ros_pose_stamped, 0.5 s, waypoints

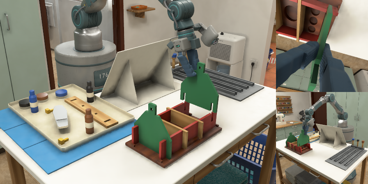R 773 -64 1071, 34 -1 -94, 3 100 0, 8. Base. Camera 1408 -1034 1513, -63 66 -41, 72 69 -1
pose: {position: {x: 0.7734, y: -0.0636, z: 1.0715}, orientation: {x: 0.015, y: 0.985, z: -0.003, w: 0.172}}
gripper: {position: 0.0081}
base: {forward: 0.0000, left: 0.0000, turn_left: 0.000}

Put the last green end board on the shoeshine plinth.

pose: {position: {x: 0.7732, y: -0.0634, z: 1.0424}, orientation: {x: 0.012, y: 0.986, z: 0.000, w: 0.169}}
gripper: {position: 0.0002}
base: {forward: 0.0001, left: 0.0000, turn_left: 0.000}
